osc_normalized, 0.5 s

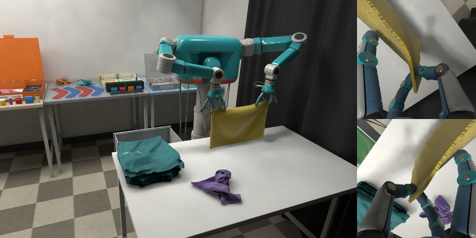R 360 -26 1070, 1 0 -100, 98 22 1, 1, tips 0 -8 120, 75 0 122, 0 6 119, -83 0 119. L 279 347 1072, 0 -1 -100, -98 -21 0, 0, tips 0 6 120, 76 0 122, 0 -6 120, -83 0 119. Base. Camera 1773 -472 1615, -91 15 -39, 15 99 3

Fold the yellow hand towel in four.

[0.194, 0.042, -0.105, 0.036, -0.166, 0.002, 1.00, 0.000, 0.000, 0.000, 0.000, 0.000, 0.000, 0.000, 0.000, 0.000, 0.000, 0.000, 0.000, 0.198, 0.039, -0.113, 0.033, -0.151, 0.000, 1.00, 0.000, 0.000, 0.000, 0.000, 0.000, 0.000, 0.000, 0.000, 0.000, 0.000, 0.000, 0.000, 0.000, 0.000, 0.000]
